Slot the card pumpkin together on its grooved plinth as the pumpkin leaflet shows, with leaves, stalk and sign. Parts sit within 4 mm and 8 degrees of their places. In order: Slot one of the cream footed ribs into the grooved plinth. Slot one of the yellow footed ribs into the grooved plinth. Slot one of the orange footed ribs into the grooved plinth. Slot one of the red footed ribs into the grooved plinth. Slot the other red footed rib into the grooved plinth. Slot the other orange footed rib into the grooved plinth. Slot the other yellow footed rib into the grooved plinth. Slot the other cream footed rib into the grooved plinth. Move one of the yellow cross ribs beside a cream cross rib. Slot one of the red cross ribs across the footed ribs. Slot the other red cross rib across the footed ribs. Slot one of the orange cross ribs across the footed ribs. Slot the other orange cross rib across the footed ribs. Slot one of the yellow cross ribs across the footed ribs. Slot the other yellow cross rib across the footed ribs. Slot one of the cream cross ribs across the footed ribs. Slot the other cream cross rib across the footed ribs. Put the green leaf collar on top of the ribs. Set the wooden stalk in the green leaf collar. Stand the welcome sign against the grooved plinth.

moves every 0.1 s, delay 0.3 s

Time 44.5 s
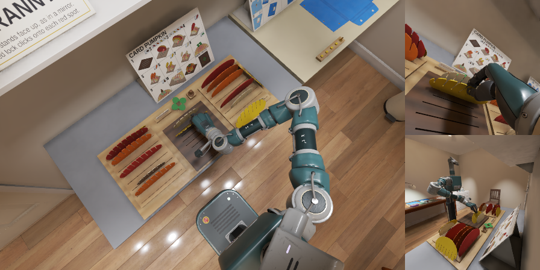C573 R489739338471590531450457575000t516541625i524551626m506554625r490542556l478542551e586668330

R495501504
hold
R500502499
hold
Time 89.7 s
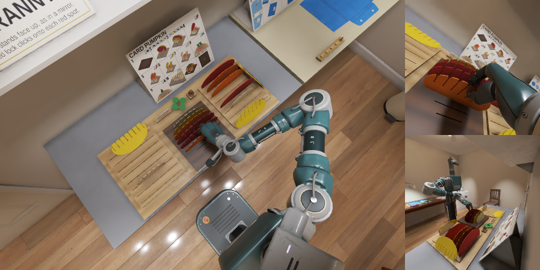C573 R501737324478595523441468574010t514534624i524559626m507559625r490542558l478541552e597669327

R500485498r500500502l500500502
R503476501r500500502e511486499
R508470506499500499500l500500502e520479497
R518473515498500498500r500500502e531478490
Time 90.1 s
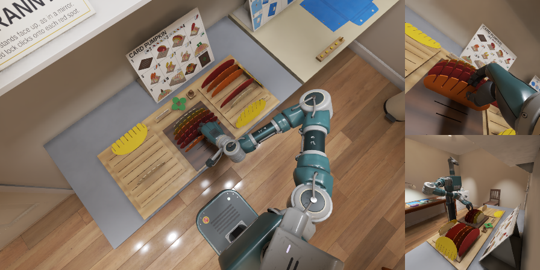C573 R502736323478595523441468574017t514531624i524563626m507563625r490541563l478539557e598669327

R529481525497500497500e544480482
R538490531496500496500e551484475
R543496533495500496500l501500500e549487471
R544499532495500496500r500499500
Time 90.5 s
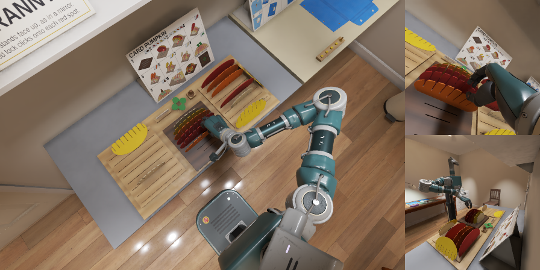C573 R507726328480596522440471575017t515531624i524563626m507563625r490541566l478539559e605662325

R545501530495500496500
R545501529495500495500
R546502528496500495500
R545503529496500496500
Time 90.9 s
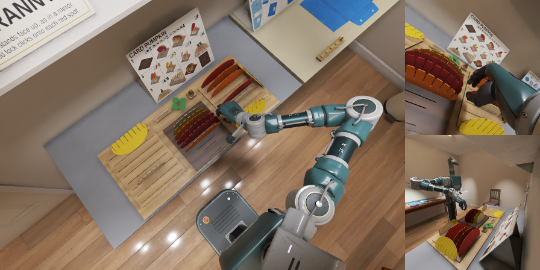C573 R524724342486598515439480576017t514531624i524563626m507563625r490540566l479539559e624656314

R545505529496500496500
R541507528497500496500
R535510524497500497500
R524514516498500498500
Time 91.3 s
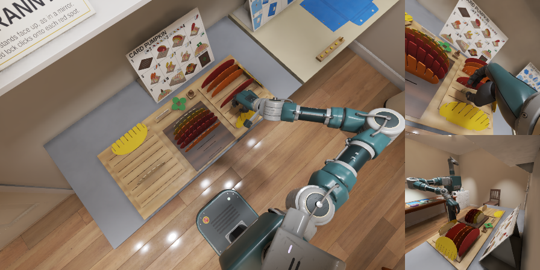C573 R543726354492599508438488577017t514531624i524563626m507563625r490540566l479539559e636655303

R512516507
R504514501
hold
R499502498
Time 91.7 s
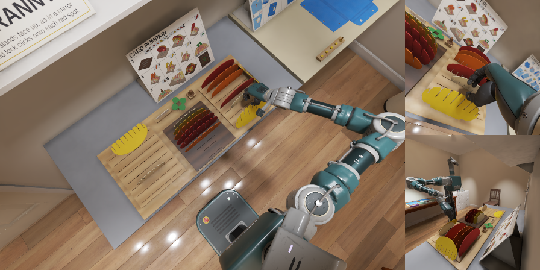C573 R556731363495600505437493578017t514531624i524563626m507563625r490540566l479539559e639654299

hold
hold
R500499498
hold
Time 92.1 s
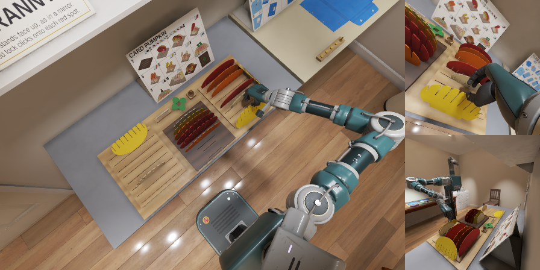C573 R556734364496600505437493578017t514531624i524563626m507563625r490540566l479539559e638654300

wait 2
R501508497
R502516494499500499500
R505519492
R507515490
R510506486e507501489
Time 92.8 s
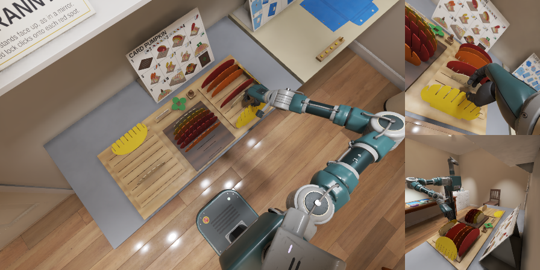C573 R557734363495600505437493578017t514531624i524563626m507563625r490540566l479539559e638654300

R512497482e512500483
R512494482e513499481
R510495485e510498484
R506498491
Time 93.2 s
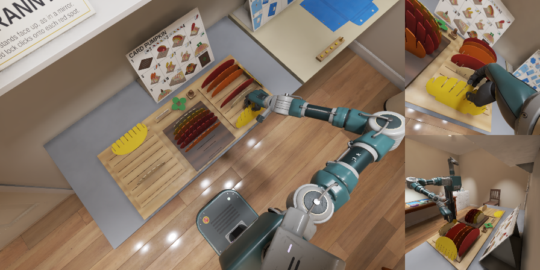C573 R559741360496600504437495578017t514531624i524563626m507563625r490540566l479539559e639654300

hold
hold
R499500498
hold
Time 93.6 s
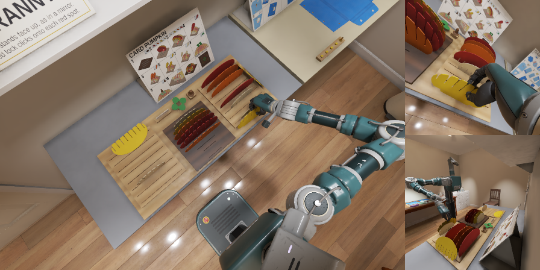C573 R564739354496600504437494578017t514531624i524563626m507563625r490540566l479539559e643654293

hold
Rt501501501i500496500m500497500
Rt501504501i500494500m500495500
Ri500494500m500495500
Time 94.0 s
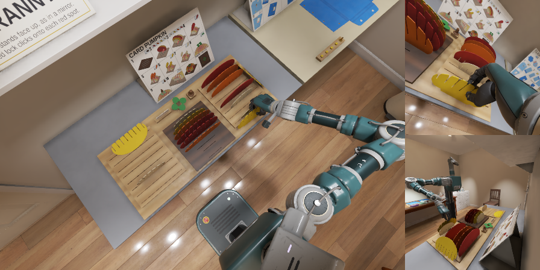C573 R564739354496600504437495578017t514531624i524563626m507563625r490540566l479539559e643654293

Rt500506500i500493500m500494500
Rt500506500i500493500m500494500
Rt500506500m500494500
Rt500506500m500495500
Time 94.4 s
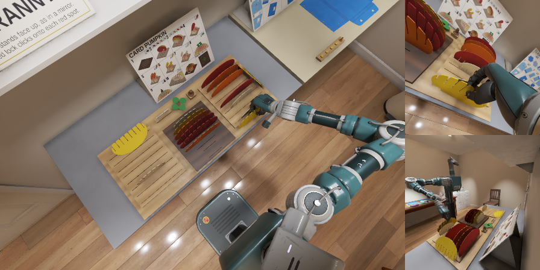C573 R564739354496600504437495578009t515534625i524557626m507558625r490540566l479539559e643654293

Rt500503499i499496499m500499499
Rt501508497i498493498m499497498r500501499l500500499
Rt501513494i498491496m499494496r500500497l500500497
Rt502516494
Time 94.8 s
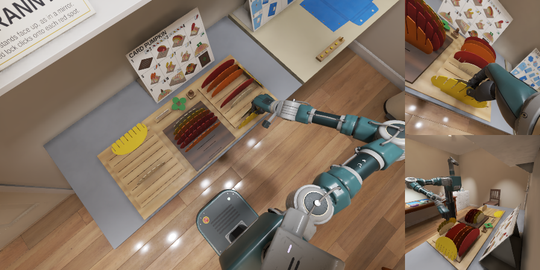C573 R564739354496600504437495578000t515538625i524553626m507553626r490540566l479539559e643654293

Rm499493496r500500497
R500499499r500500497l501501498
Ri497492498r500500497l501501498
Rr500500497l501501498
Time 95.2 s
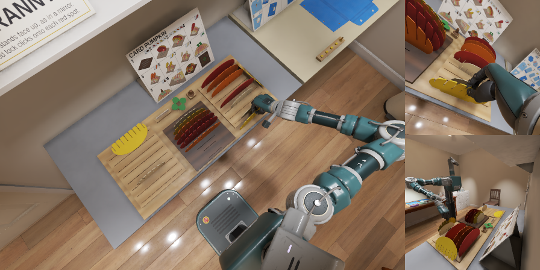C573 R564739354496600504437495578000t515539624i525550625m506552625r490540563l479539557e643654293

Rm500493497r500500497l500500498
hold
R500499499r500501497l500500498
R500499499501500500500
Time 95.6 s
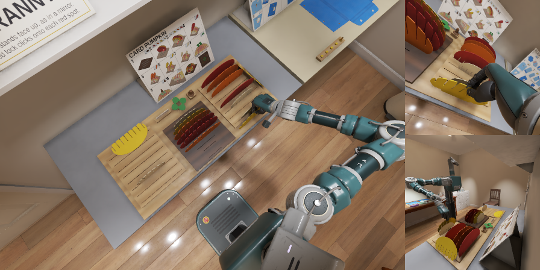C573 R564739354496600504437495578000t515539624i524551626m506552625r490540560l479540554e643654293

hold
R499499499r499501499l500501499
hold
hold
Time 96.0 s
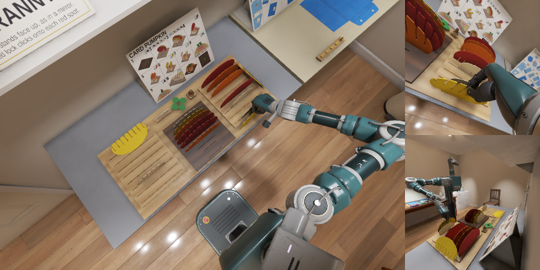C573 R564739354496600505437494578000t515539624i524550626m507552625r491541557l479540552e644654293

Rr500502499l500501499
hold
hold
R499499499
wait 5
R499499498
hold
R499499499
hold
R499500499500499499500
hold
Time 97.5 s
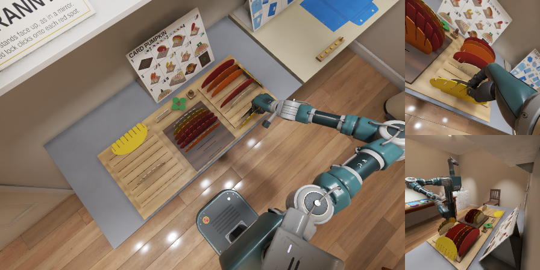C573 R564738355496600505437494578000t515539624i524550626m507552625r490543556l478542551e644654293

R499498498
R499490498
R499481496501500501500
R499476486504500504500
R500476475507500507500
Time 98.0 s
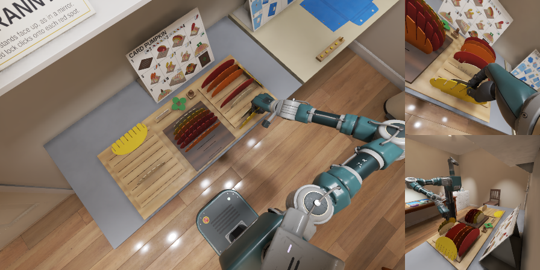C573 R564738355497600504436495577000t515539624i524550626m507552625r490543556l478542551e643654293

R499486465509500509500e512478475
R498497460510500511500e492441503
R493507456510498512500e468423535
R484510451513496516500e468450540
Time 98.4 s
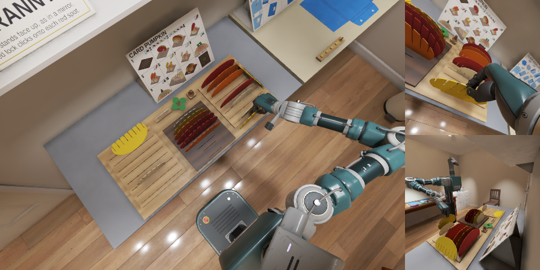C573 R563730350492599510437488577000t515539624i524550626m507552625r490543556l478542551e648653286

R468510441515493522500
R450508435518490528500
R437504438518490530500
R434502451516492527500
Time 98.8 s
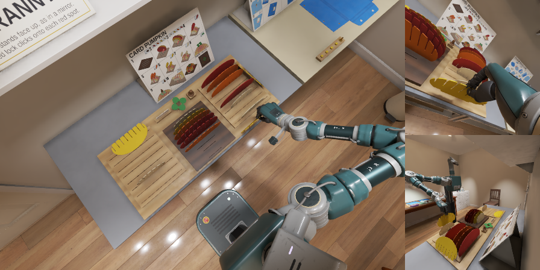C573 R566731342488597522441475577000t515539624i524550626m507552625r490543556l478542551e645637287

R442502469512496517500
R449502476508499508500
R451501472505499505500
R456499470
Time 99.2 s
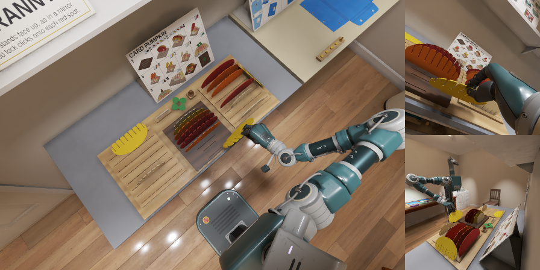C573 R545733322456581539448442563000t515539624i524550626m507552625r490543556l478542551e637651302

R465500473
R477505481
R488509489
hold
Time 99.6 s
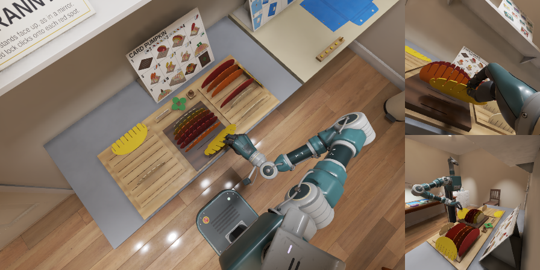C573 R526733312449573545453433557000t515539624i524550626m507552625r490543556l478542551e628674308

hold
hold
hold
hold
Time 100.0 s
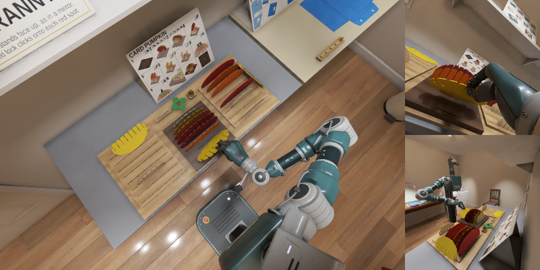C573 R519735307449574545453433557000t515539624i524550626m507552625r490543556l478542551e622684308

R499504499499501502500
R499508498497501503500
R499509498497501503500
R499506498498501502500
R498503501
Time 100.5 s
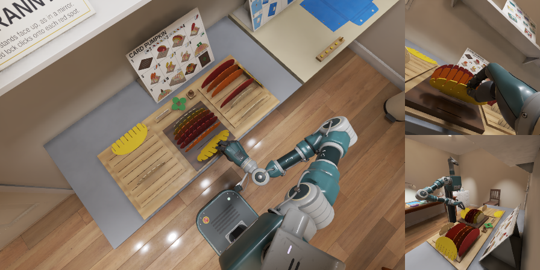C573 R519736307448573544454433558000t515539624i524550626m507552625r490543556l478542551e622684308

R495501504
R493501504500502499500e493503504
R491501501501504498500
R490501500502507495500
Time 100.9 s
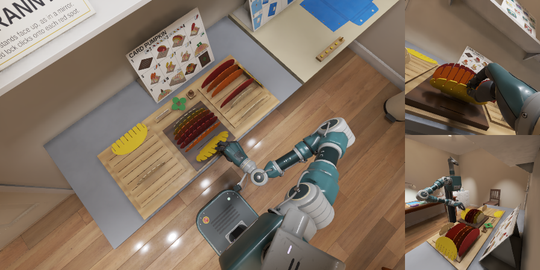C573 R519739307447573543456433560000t515539624i524550626m507552625r490543556l478542551e622686308

R489501501501508492500
R488498506495505489500
R488495512489502488500
R488494515486500487500
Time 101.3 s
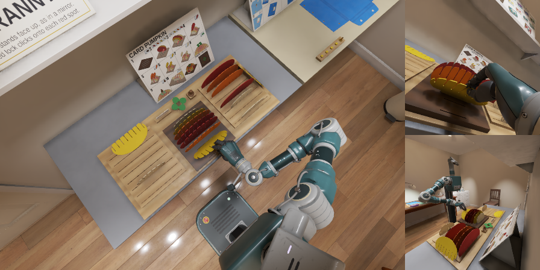C573 R515739309454575547457434562000t515539624i524550626m507552625r490543556l478542551e617690309

R488495514485500487500
R488496513487500488500
R488498512489500490500
R489501511494500494500e490493509
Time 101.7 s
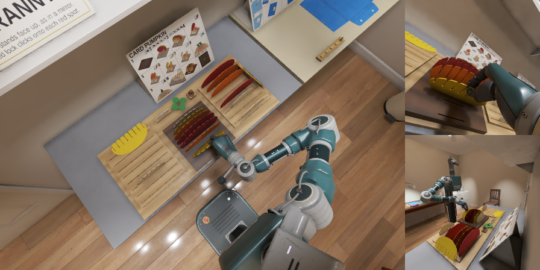C573 R511738313469588536449453572000t515539624i524550626m507552625r490543556l478542551e613689312

R492503510498500497500
R496503505
hold
hold
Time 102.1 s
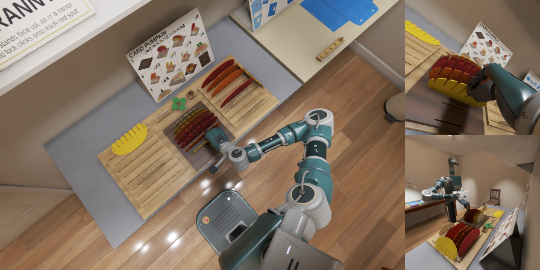C573 R506738318479595525444468577000t515539624i524551626m507552625r490543556l478542551e608686317

hold
hold
Rt502508498i499496499m499496498
Rt501500500i500499500m500499500
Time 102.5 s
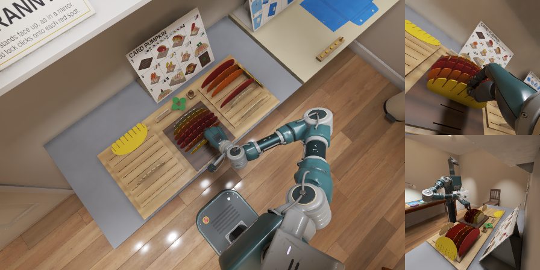C573 R505738319480595524444468577000t515540624i524551626m507552625r490543556l478542551e606686318

Rt500499500i500501500m500501500
Rt500498500i500503501m500501500
Rt500498500i500504501m500502500
Rt500497500i499502500m500503500
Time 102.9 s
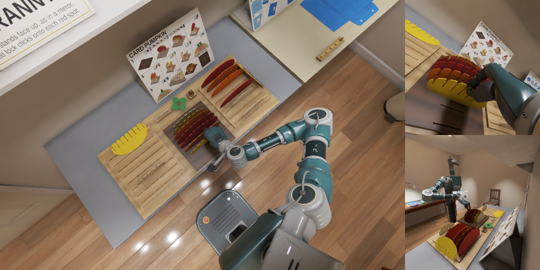C573 R505738319480595524444468577000t515538625i525552626m506553626r490543556l478542551e606686318

Rt500493500i498504498m500508500r500498504l500498503
Ri500508499r500499504
Rt500497500r500498507l501498506
Ri501506500m500501500l500500504
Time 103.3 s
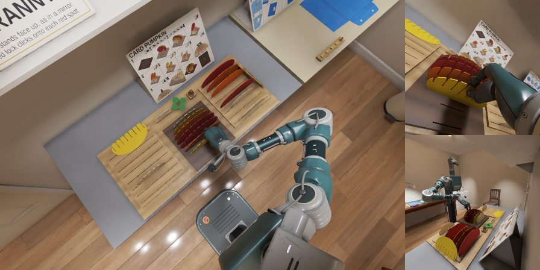C573 R506739319480595524444469577004t515535625i524553626m507556626r490543556l478542551e607686318

Rr500500504l501500503
Rr500500502l500500502
R499495499r500500502
R499487499l500500502
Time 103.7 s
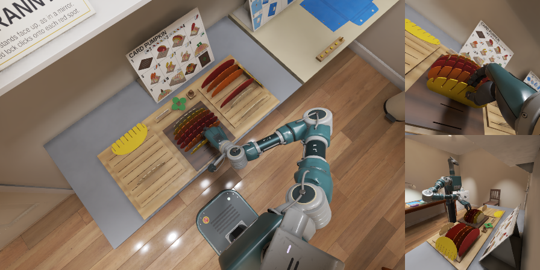C573 R506739319480595524444468577016t515531625i524562626m506562626r490541563l478540556e607686318

R496479497500500499500
R489475493499500499500r500499501
R477477486498499498500l501499501
R465484479496498497500e456511511
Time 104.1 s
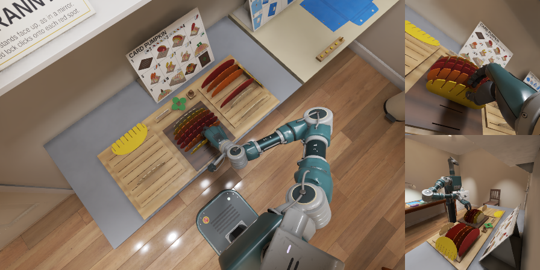C573 R505735319480595524444469577016t515531625i524562626m506562626r490541565l478540559e607685318

R457491474495498496500
R454495473495498495500
R454496472495498495500
R454497472495498496500e439511497
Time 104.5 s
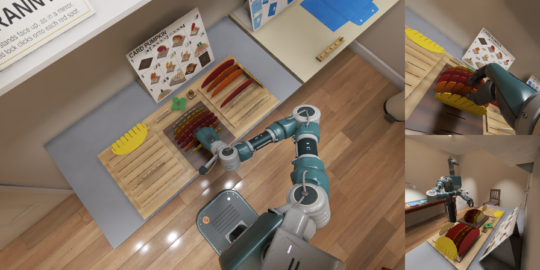C573 R495728313483596520442474577016t515531625i524562626m506562626r490540566l479539560e596688321

R454499472496499496500e441508494
R454501473496499496500e443506490
R454503473496498496500
R454504473495498496500
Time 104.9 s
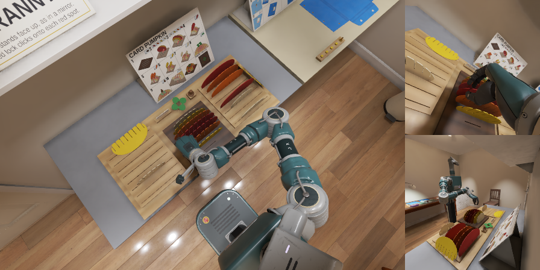C573 R476726302489599513438483577016t515531625i524562626m506562626r490540566l479539560e570694322

R454505473495498496500
R454506474496498497500e454500479
R458508476497499497500e459498479
R464511479497499498500e467499480
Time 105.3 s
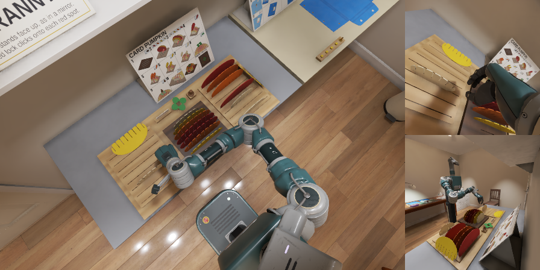C573 R458728291495600506436493576016t515531625i524562626m506562626r490540566l479539560e547697316

R475514484498499499500
R488516492
R497513497500500500500
hold
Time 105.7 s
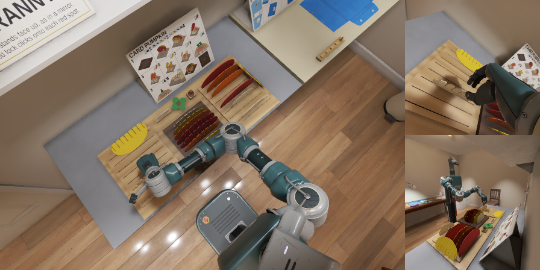C573 R441732281500600501434499575016t515531625i524562626m506562626r490540566l479539560e530697307

R500501499
hold
hold
hold
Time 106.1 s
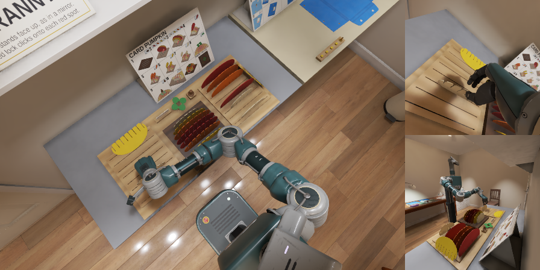C573 R440736280500600500434500575016t515531625i524562626m506562626r490540566l479539560e528698304

R501507499t500506500i500494500m500494500
R502514498500500501500
R502516498t500506500i500494500m500494500
R501513499t500506499i500493499m500493499
R500508499t500505500i500494500
Rt500505500
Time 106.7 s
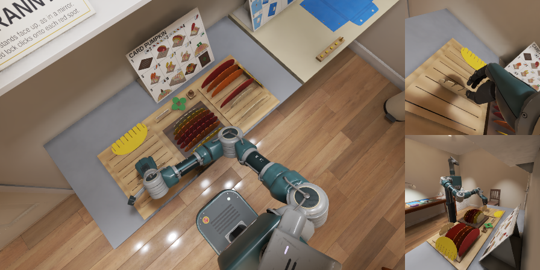C573 R440739280500600500434499575008t515535625i524558626m507558626r490540566l479539560e529700304

Rt500504498i499499499m500499499
Rt501510496i498497498m499497498r500501498l500500498
R500499499t501515494i498494497m499494497r500500497
R500490499m499494497l501500497
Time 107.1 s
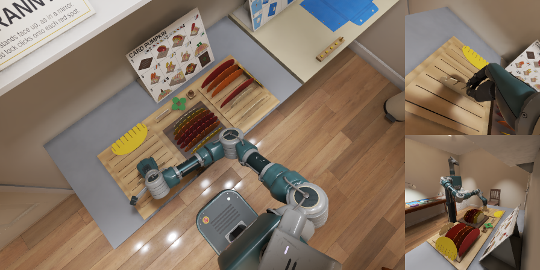C573 R440742280499600500434499575000t515538625i525553626m507553626r490540566l479539560e530701303

R503481499i498493497m500493497r500500497
R513475498503500503500r500500497l501501497
R527475498506500506500r500500497e517495516
R542483498508500510500
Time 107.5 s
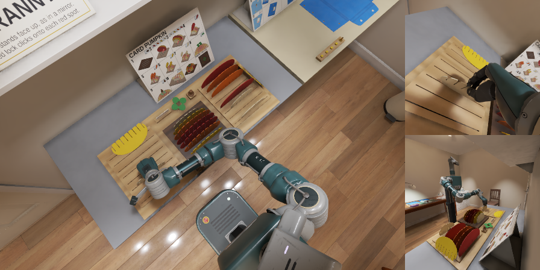C573 R440741280499600500434499575000t515540624i524553626m506553625r490540564l479539558e530701303

R552493499510500512500t502514495r500500497l500500498
R558501499512500512500
R558503499513500513500e549507513
R558506498513500513500r500501498l500501498e550505510
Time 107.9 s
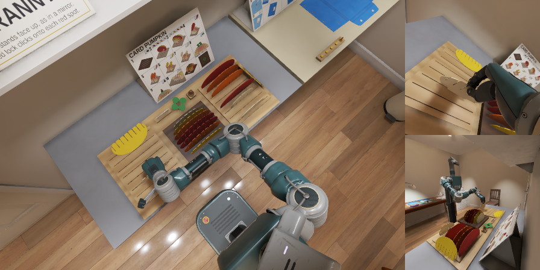C573 R449732280491599507435489575000t515540624i523553625m507552625r490540560l479540555e536700309

R558507498512500513500e551504507
R557507500512500513500e553502505
R556507503512500512500r499501499l500501499e554498505
R554507510510499510500e558489506
